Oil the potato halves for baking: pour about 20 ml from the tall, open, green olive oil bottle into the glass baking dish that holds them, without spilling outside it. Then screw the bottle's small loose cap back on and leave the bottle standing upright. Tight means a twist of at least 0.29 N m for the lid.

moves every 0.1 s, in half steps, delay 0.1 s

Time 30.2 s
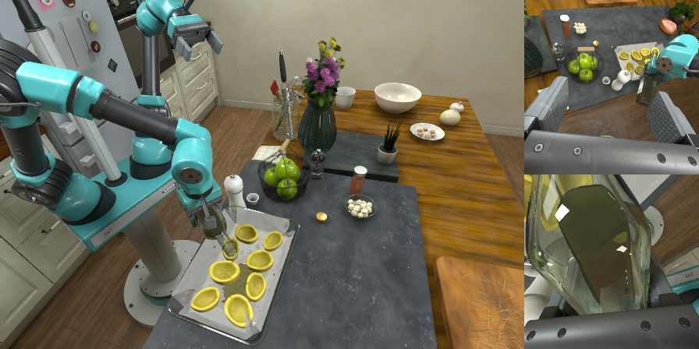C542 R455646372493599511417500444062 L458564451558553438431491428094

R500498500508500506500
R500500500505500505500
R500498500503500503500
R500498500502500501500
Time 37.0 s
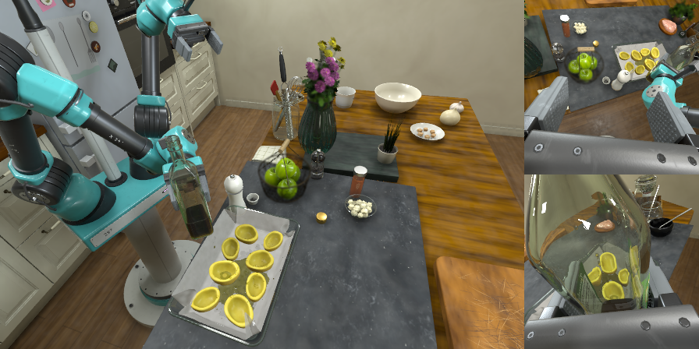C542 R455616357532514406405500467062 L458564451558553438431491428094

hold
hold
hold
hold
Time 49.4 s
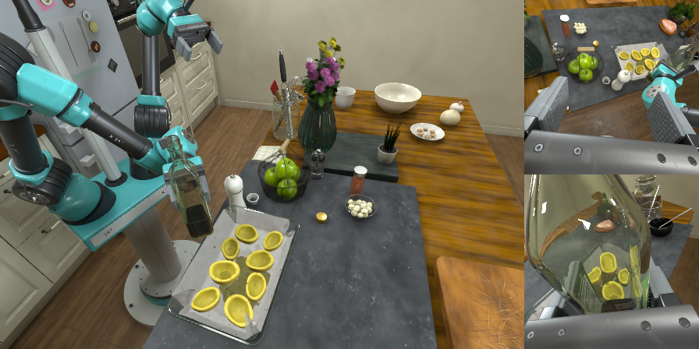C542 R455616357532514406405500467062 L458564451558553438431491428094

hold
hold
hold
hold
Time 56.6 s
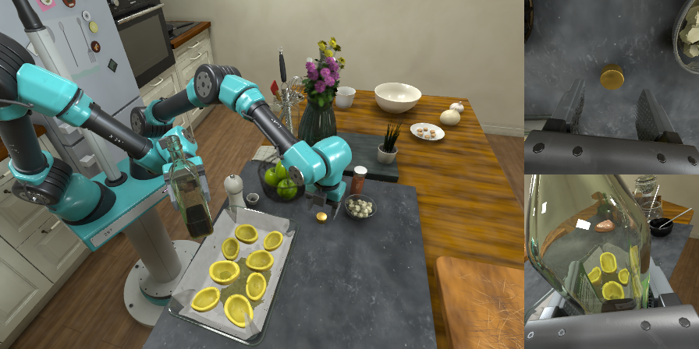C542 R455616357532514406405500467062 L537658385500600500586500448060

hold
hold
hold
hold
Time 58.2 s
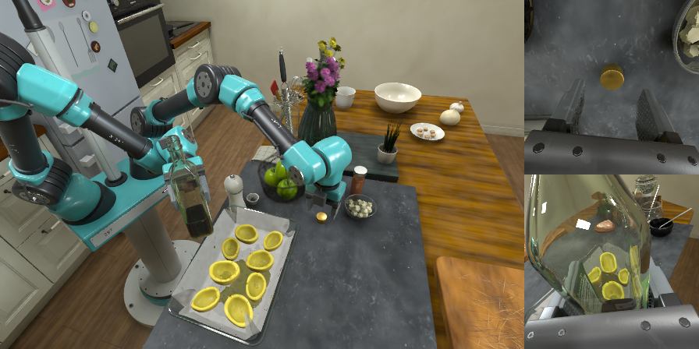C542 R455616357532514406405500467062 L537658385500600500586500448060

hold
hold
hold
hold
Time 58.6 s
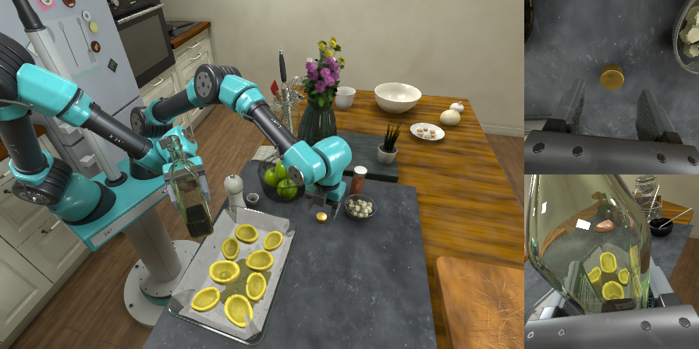C542 R455616357532514406405500467062 L537658385500600500586500448060

hold
hold
hold
hold
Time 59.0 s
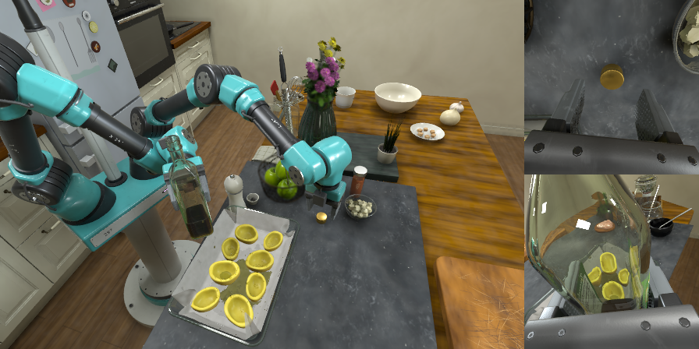C542 R455616357532514406405500467062 L537658385500600500586500448060

hold
hold
hold
hold
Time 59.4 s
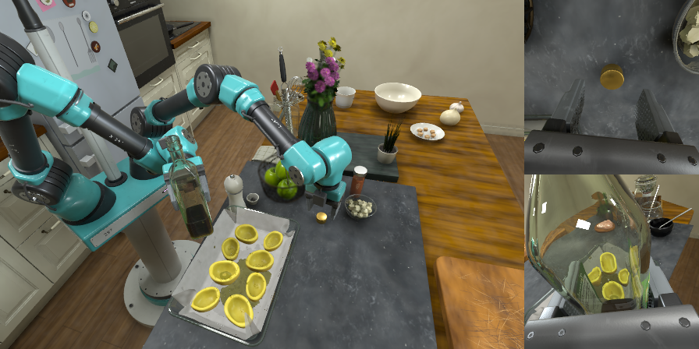C542 R455616357532514406405500467062 L537658385500600500586500448060

hold
hold
hold
hold
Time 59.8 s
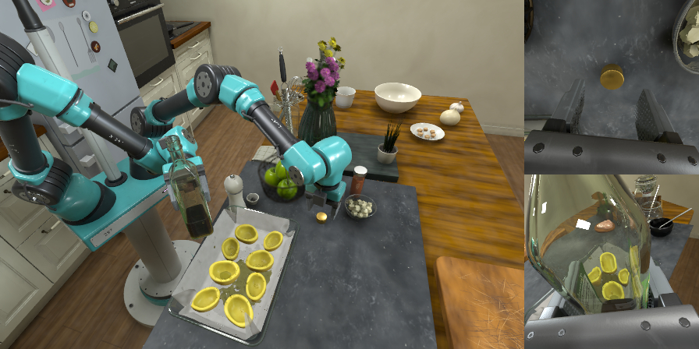C542 R455616357532514406405500467062 L537658385500600500586500448060

hold
hold
hold
hold
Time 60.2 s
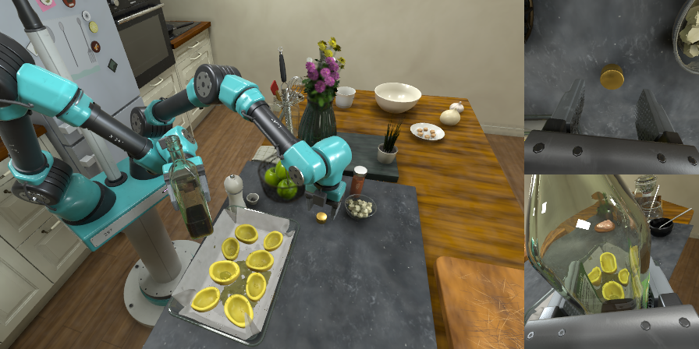C542 R455616357532514406405500467062 L537658385500600500586500448060

hold
hold
hold
hold
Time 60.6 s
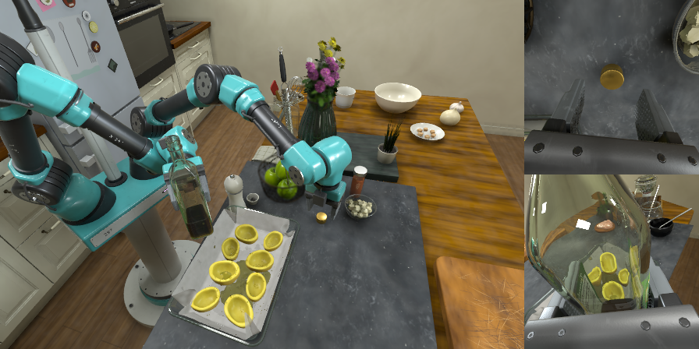C542 R455616357532514406405500467062 L537658385500600500586500448060

hold
hold
hold
hold
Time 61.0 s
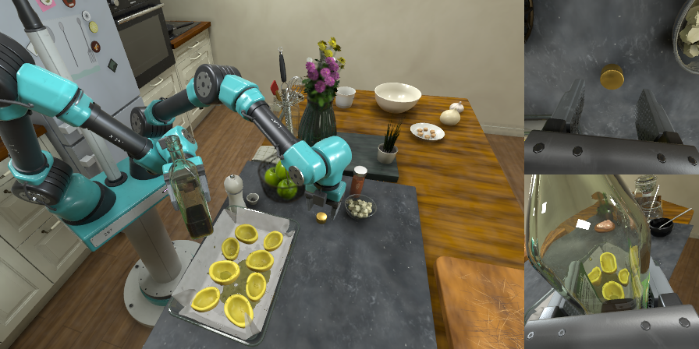C542 R455616357532514406405500467062 L537658385500600500586500448060

hold
hold
hold
hold
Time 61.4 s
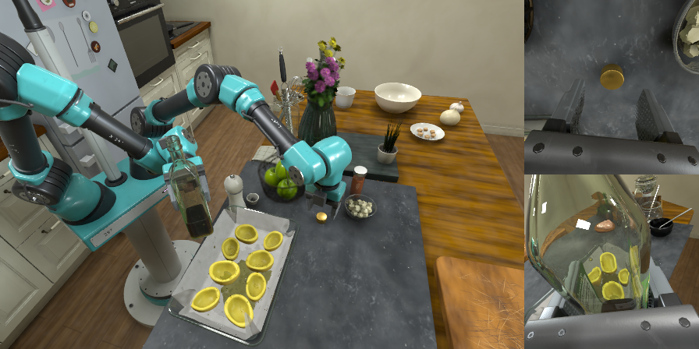C542 R455616357532514406405500467062 L537658385500600500586500448060

hold
hold
hold
hold
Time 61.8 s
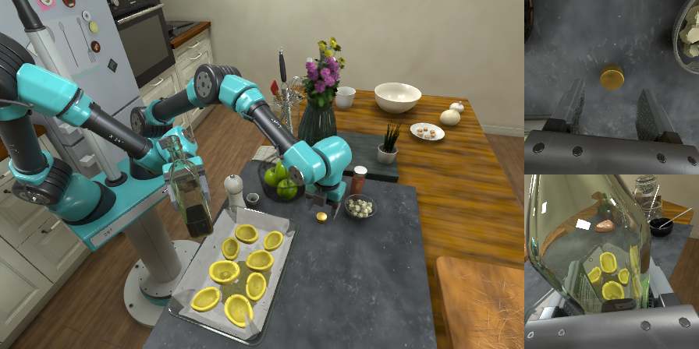C542 R455616357532514406405500467062 L537658385500600500586500448060

hold
hold
hold
hold
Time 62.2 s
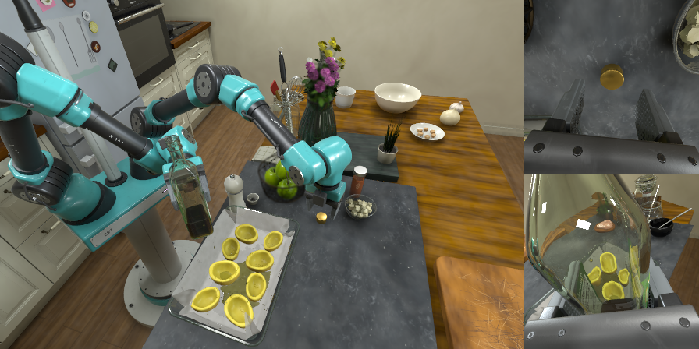C542 R455616357532514406405500467062 L537658385500600500586500448060

hold
hold
hold
hold
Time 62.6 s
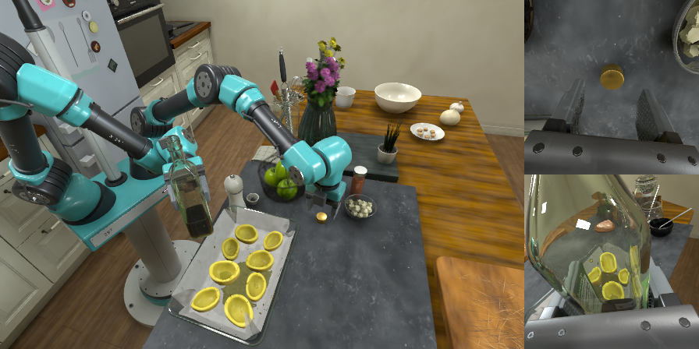C542 R455616357532514406405500467062 L537658385500600500586500448060

hold
hold
hold
hold
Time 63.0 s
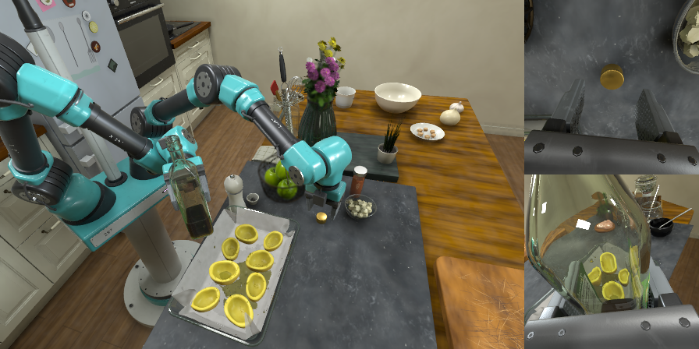C542 R455616357532514406405500467062 L537658385500600500586500448060

hold
hold
hold
hold
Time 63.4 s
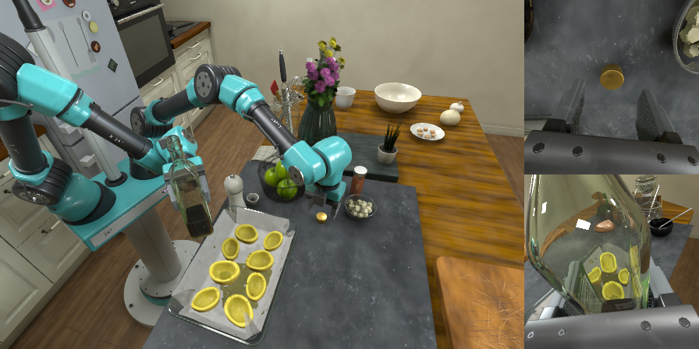C542 R455616357532514406405500467062 L537658385500600500586500448060

hold
hold
hold
hold
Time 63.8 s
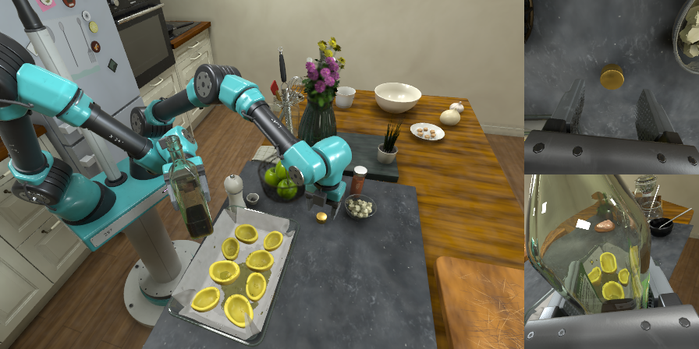C542 R455616357532514406405500467062 L537658385500600500586500448060

hold
L500508500
L501518502
L501530504
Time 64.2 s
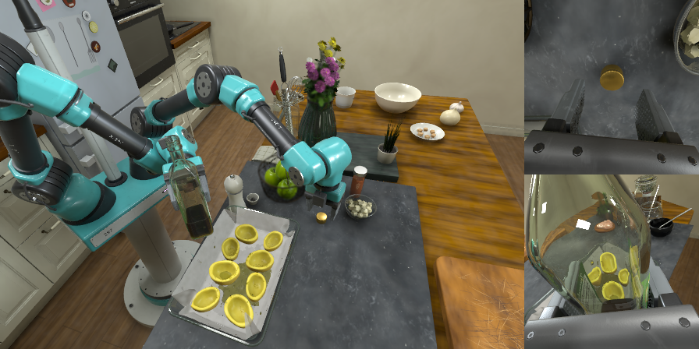C542 R455616357532514406405500467062 L537659385500600500586500448060

L503536503
L502536501
L501528502
L501522502
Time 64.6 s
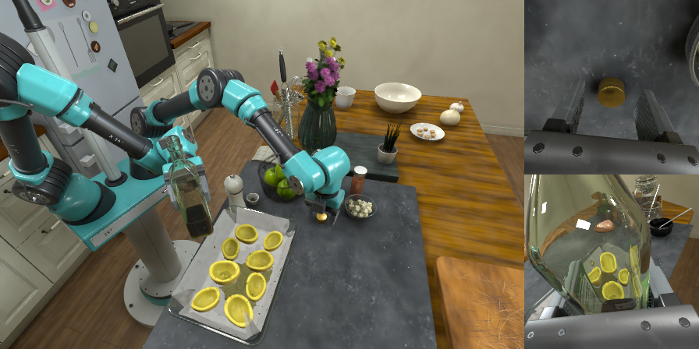C542 R455616357532514406405500467062 L537666385500600500586500448060

L501516502
L501508502
hold
L500500500
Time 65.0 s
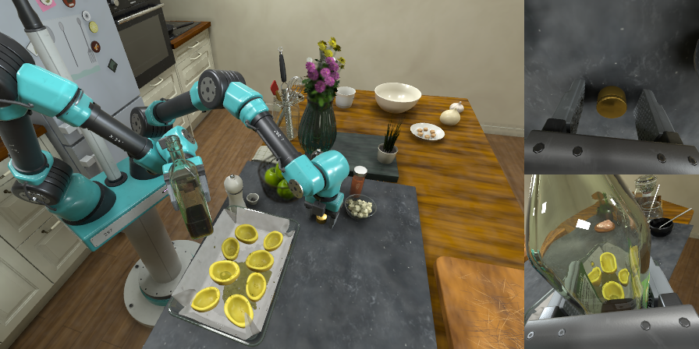C542 R455616357532514406405500467062 L537669386500600500586500448060

L500500500500500500460
L500500500501500502460
L500500500500500500460
L499500498500500500460
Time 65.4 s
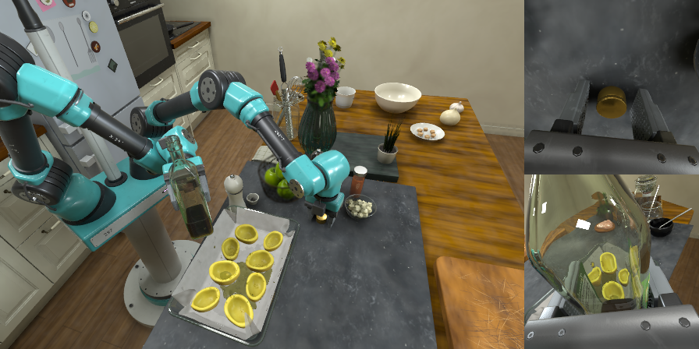C542 R455616357532514406405500467062 L537669386500600500586500448046

L500500500500500500460
L500500500500500500467
hold
hold
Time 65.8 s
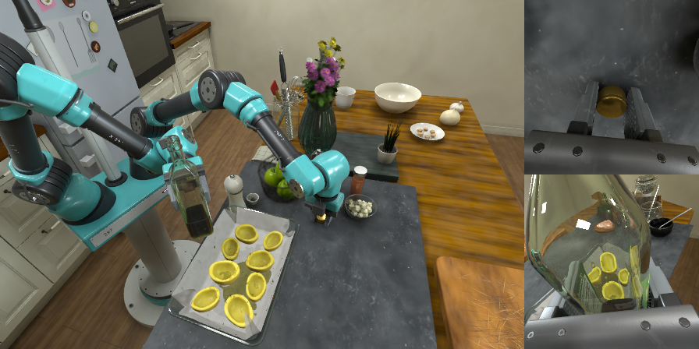C542 R455616357532514406405500467062 L537669385500600500586500448032

hold
hold
hold
hold
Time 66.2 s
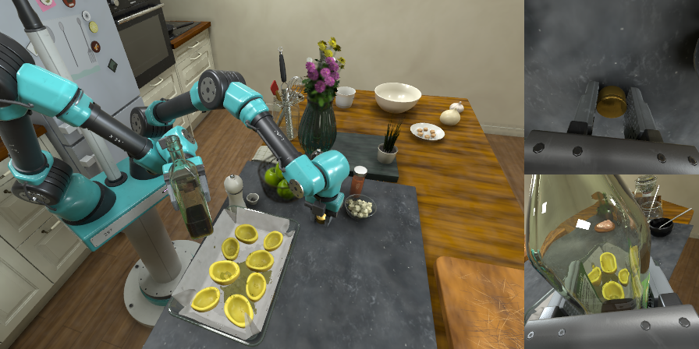C542 R455616357532514406405500467062 L537669385500600500586500448032

hold
hold
hold
hold
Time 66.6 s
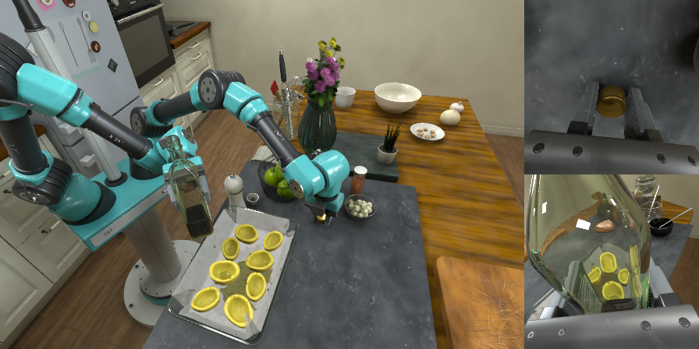C542 R455616357532514406405500467062 L537669385500600500586500448032

hold
hold
hold
hold
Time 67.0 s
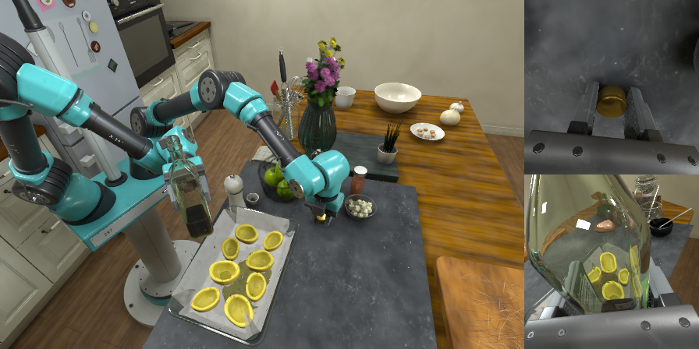C542 R455616357532514406405500467062 L537669385500600500586500448032

hold
hold
hold
hold
